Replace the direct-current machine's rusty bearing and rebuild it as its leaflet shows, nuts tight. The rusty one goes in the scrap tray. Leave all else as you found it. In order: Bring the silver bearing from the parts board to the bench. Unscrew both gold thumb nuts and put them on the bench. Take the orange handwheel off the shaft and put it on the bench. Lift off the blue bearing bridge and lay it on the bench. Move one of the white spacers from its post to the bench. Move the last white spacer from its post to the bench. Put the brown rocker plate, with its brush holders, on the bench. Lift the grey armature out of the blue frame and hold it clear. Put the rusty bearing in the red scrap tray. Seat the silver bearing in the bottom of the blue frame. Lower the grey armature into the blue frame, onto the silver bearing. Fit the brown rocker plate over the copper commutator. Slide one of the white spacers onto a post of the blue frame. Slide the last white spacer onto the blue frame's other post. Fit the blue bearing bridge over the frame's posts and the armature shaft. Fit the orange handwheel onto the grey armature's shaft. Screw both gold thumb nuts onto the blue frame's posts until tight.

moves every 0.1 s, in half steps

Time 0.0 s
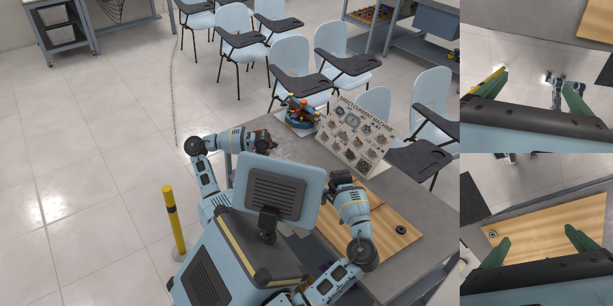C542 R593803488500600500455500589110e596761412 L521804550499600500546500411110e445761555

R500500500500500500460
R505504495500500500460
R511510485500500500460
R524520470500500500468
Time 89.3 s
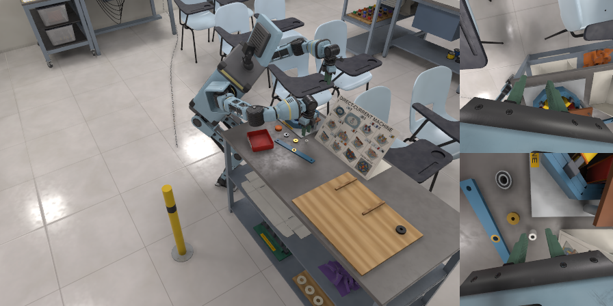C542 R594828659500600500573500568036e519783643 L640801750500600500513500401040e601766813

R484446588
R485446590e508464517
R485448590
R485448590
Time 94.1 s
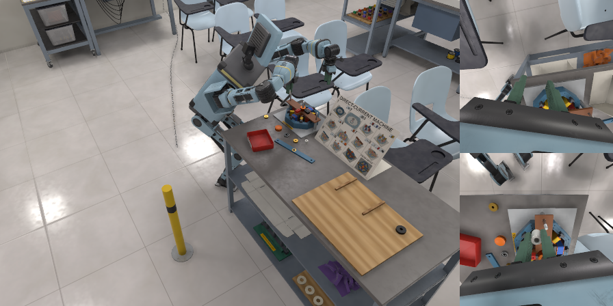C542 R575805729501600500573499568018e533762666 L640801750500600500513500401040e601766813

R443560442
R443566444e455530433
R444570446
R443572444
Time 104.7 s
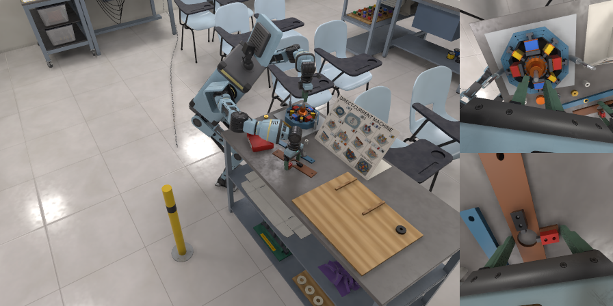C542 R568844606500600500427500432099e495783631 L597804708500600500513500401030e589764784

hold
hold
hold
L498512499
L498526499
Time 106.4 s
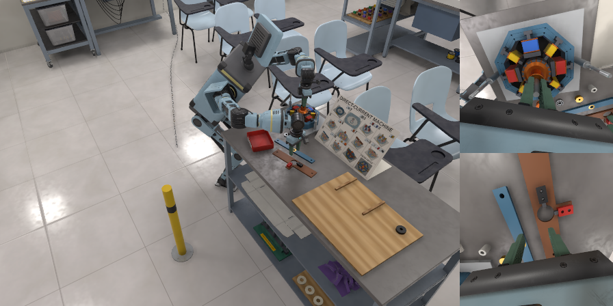C542 R573831621500600500425500434042e496777632 L597812708500600501513501401012e592768784

R526480601500506500500 L499414502
R525484597500506500500 L501422506
R526484599500506500500 L509444520e496474517
R525482597500506500500 L520470540e513484536
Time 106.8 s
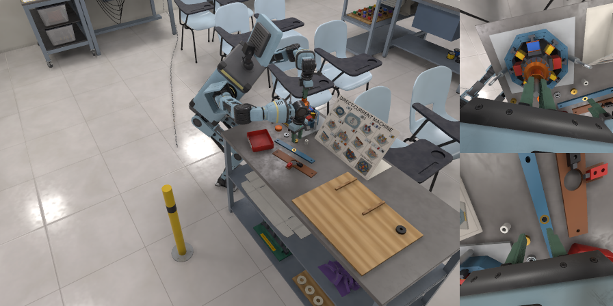C542 R578827643500600499422500437041e501773635 L598800710500600500513500401012e589762784

R526482601502506500500 L536482563e527494561
R528482600502506500500 L543488578e531494577
R528482598500506500500 L545492586e532500581
R526484601500506500500 L546492588e528504582
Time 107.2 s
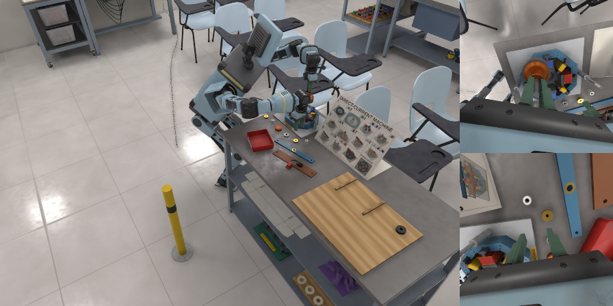C542 R584824662500600500419500441041e510769641 L607799725500600500513500401012e596762800

R526486599500506500500 L545494586e522504581
R526486599500506500500 L547494585e515502581
R525488597500506500500 L545494586e512508577
R526490599502506500500 L545492586e508510576
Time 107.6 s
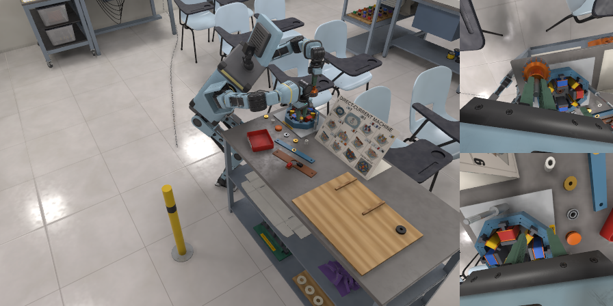C542 R591821687500600499416500445041e521765651 L619801747500600500513500401012e601764818

R527492596502504500500 L541492578e504508567
R524492593500504500500 L537490567e501506555
R520496575500504500500 L524490548e499506539
R513504553500504500500 L513492528e499502521
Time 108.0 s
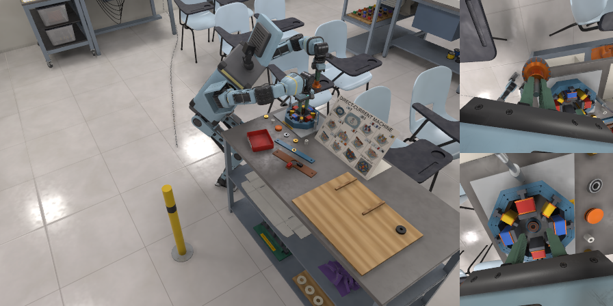C542 R596820705499600499415499448041e531763663 L626801760500600500513500401012e601766830

R507514529 L505490511e497496511
R500520510 Le497494503
R498516500
hold
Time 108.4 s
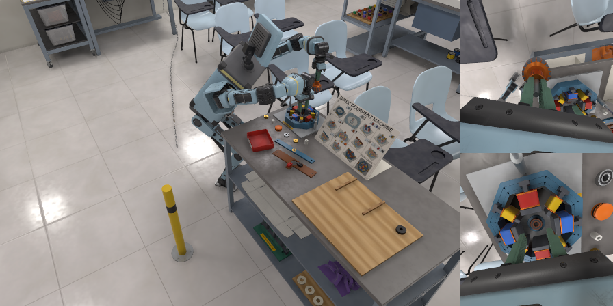C542 R597823707499600500414499449041e533764665 L627801761500600500513500401012e601766831

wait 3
R498498500
L496488499
R496498501
hold
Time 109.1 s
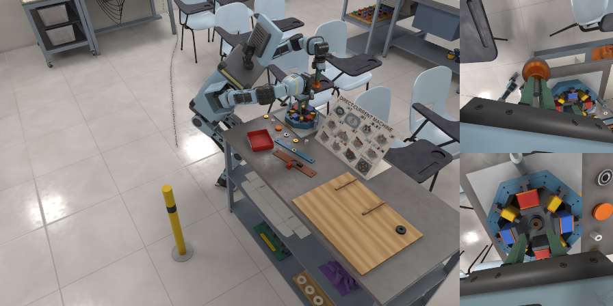C542 R597823708499600500414499449041e533764665 L627801761500600500513500401012e601766831

hold
L498490500
hold
R500506500
R498518500
R498534499
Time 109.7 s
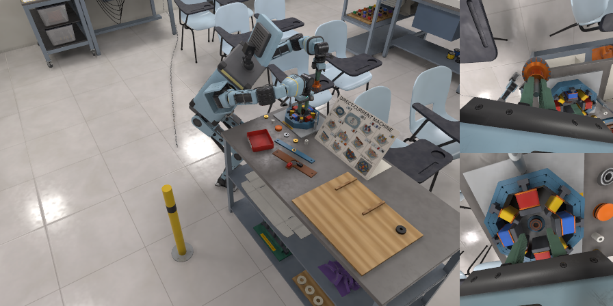C542 R597826708500600500414499449041e533765665 L627801761500600500513500401012e601766831

R500546498
R500552498
R498550499e503516495
R498536500
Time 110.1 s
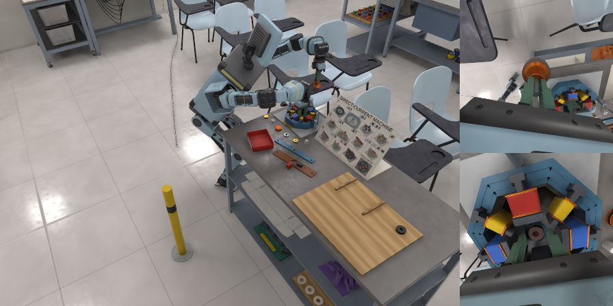C542 R597837707499600500414499449041e535769664 L627801761500600500513500401012e601766831

R498520500
R498510500
hold
hold
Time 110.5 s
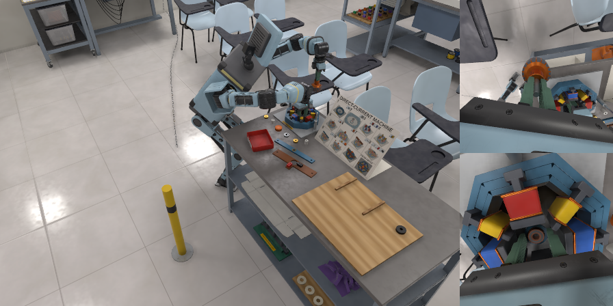C542 R597839707499600500414499449041e535771664 L627801761500600500513500401012e601766831

R498498500500500500479
hold
hold
hold
R498496500
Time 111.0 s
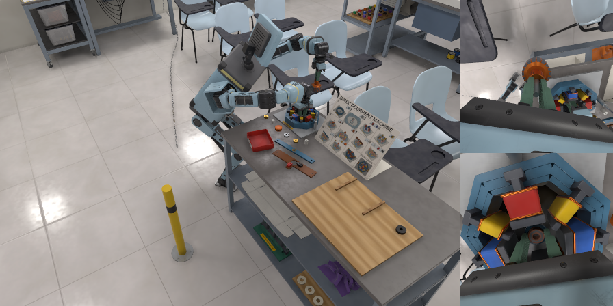C542 R597839707499600500414499449031e535771664 L627801761500600500513500401012e601766831

R500486500
R500470500
R498450500
R498436499
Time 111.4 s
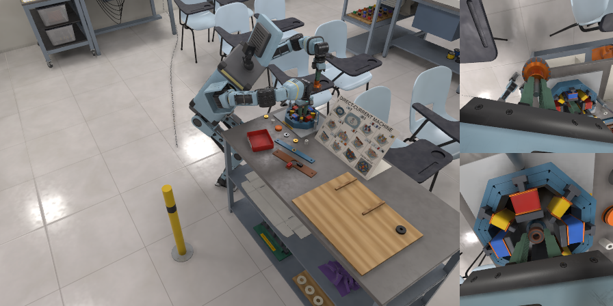C542 R597831707499600500414499449031e534768664 L627801761500600500513500401012e601766831

R493432496
R486440491
R466462477
R446484462
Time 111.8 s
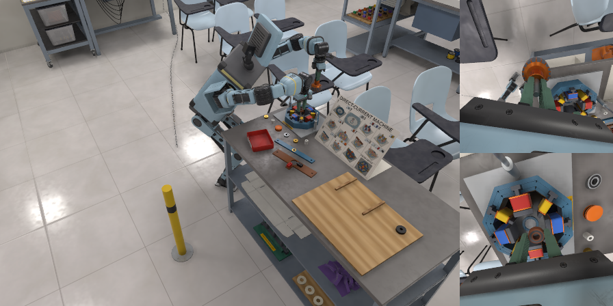C542 R592820704500600500414499449031e530762662 L627801761500600500513500401012e601766831

R428496447
R418498440e429512427
R413500437500500500500e423520426
R415502438e422528432
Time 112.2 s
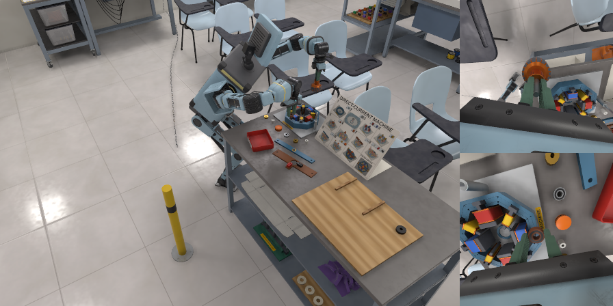C542 R574820690501600500414500449031e514764646 L627801761500600500513500401012e601766831

R415502438e419536437
R413504439
R413504437
R415502438
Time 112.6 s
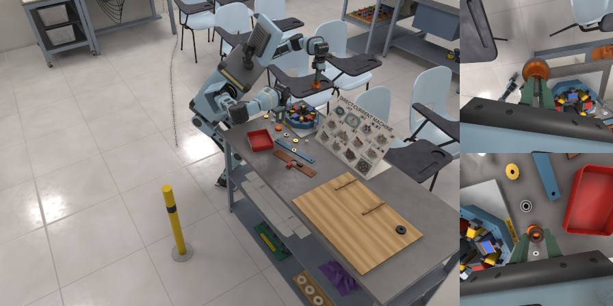C542 R558821678500600500414500449031e495771634 L627801761500600500513500401012e601766831

R413504437
R413504439
R416504440
R420504439
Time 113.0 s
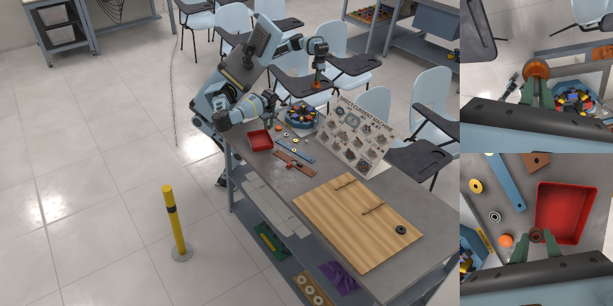C542 R537822663500600500414500449031e472779628 L627801761500600500513500401012e601766831

R430504447
R446506462
R468514477
R486520491
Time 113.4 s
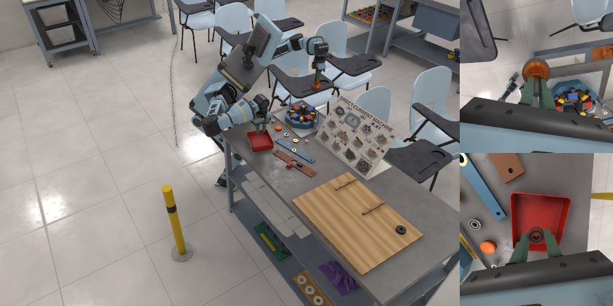C542 R527825656500600500414500449031e457786628 L626801761500600500513500401012e601766831

R495514497
R498506500
R498500500
hold
R498500500
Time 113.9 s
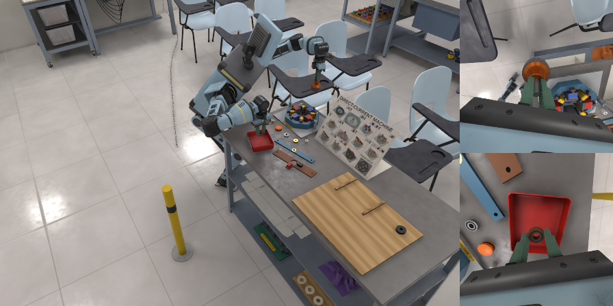C542 R527826656500600500414500449031e457787628 L627801761500600500513500401012e601766831

R498508500
R496520499
R496536499
R496550501
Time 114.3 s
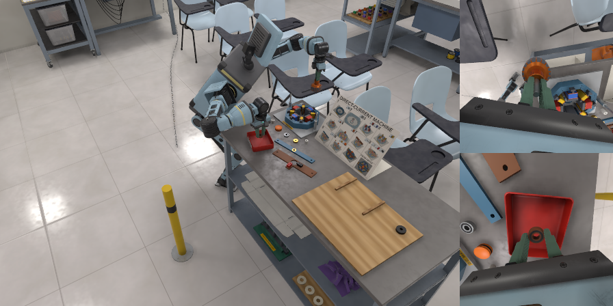C542 R526831655500600500414500449031e456788628 L627801761500600500513500401012e601766831

R498548500
R498538500
R498526500
R498518500
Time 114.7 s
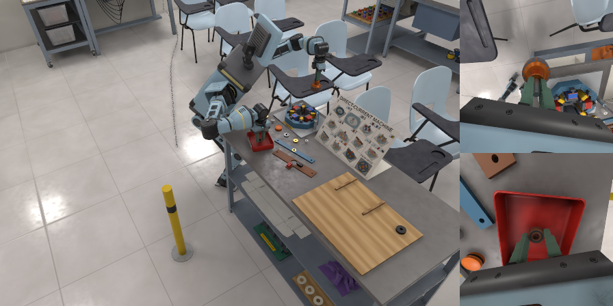C542 R526840655500600499414499449031e455791628 L627801761500600500513500401012e601766831

R498510500
R498502500502500500513
hold
hold
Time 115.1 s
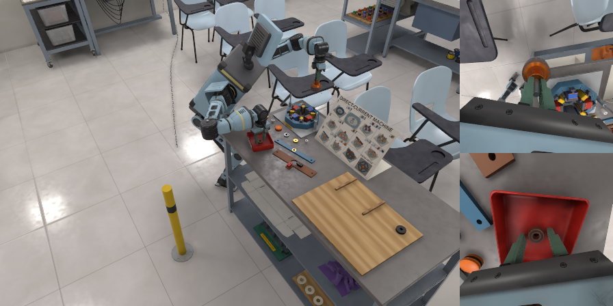C542 R526841655500600500414500449044e454791628 L627801761500600500513500401012e601766831

hold
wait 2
R498488500
R498474500
R500460500
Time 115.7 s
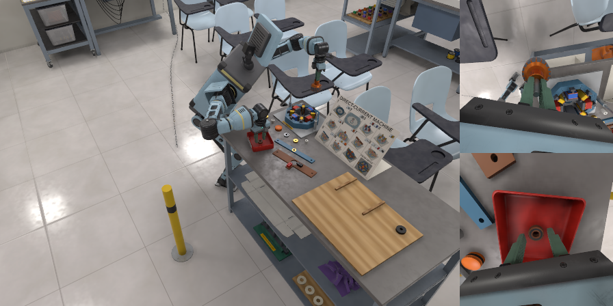C542 R526838656500600500414500449044e454791628 L627801761500600500513500401012e601766831

R504450501500500500512
R520458507
R538474513
R563488522e573470497
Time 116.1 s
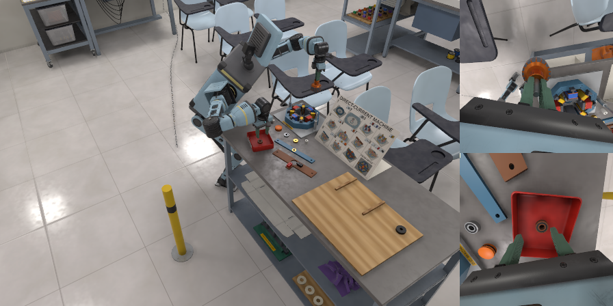C542 R531830657500600500414500449056e461787627 L626801761500600500513500401012e601766831

R581496528e591466501
R590500532
R592504533
R592510531
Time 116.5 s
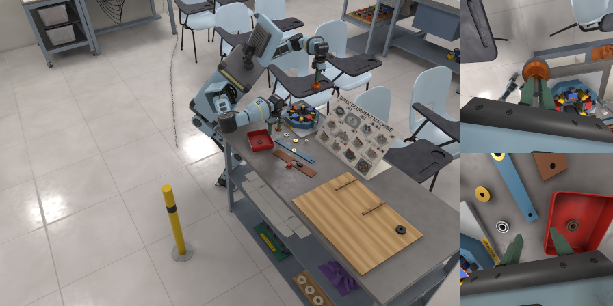C542 R550830664499600500414500449056e482781628 L627801761500600500513500401012e601766831

R586518531
R572522526
R552524518
R527524510
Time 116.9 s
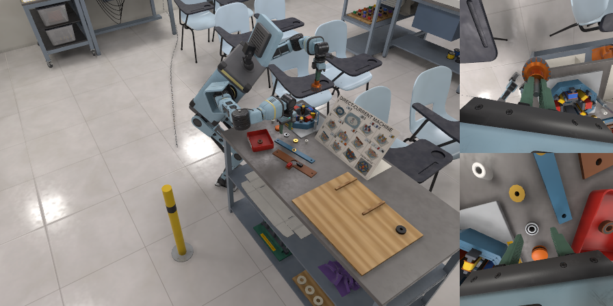C542 R566834669499600500414499449056e499781633 L627801761500600500513500401012e601766831

R509522502e507500502
R498514500e500500500
R498504500
hold
